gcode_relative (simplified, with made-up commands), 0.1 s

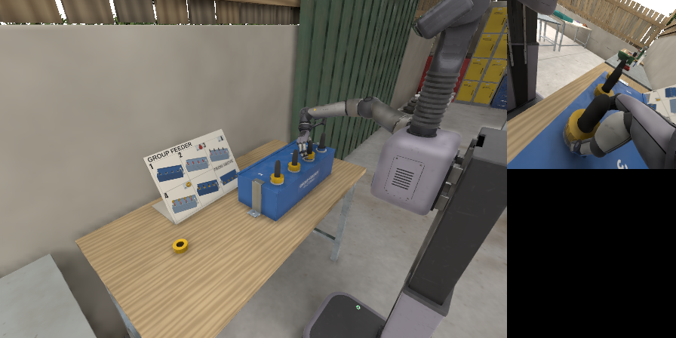R 490 -209 179, -38 -3 -92, -8 100 0, 45, tips 12 7 105, 20 65 105, 5 64 105, -9 36 47. Base. Camera -36 749 713, 59 -63 -50, -74 -68 0

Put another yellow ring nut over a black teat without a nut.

G91 G1 X0.5 Y-1.2 Z-0.1 A-0.2 B0.1 C-10.6 S30.9
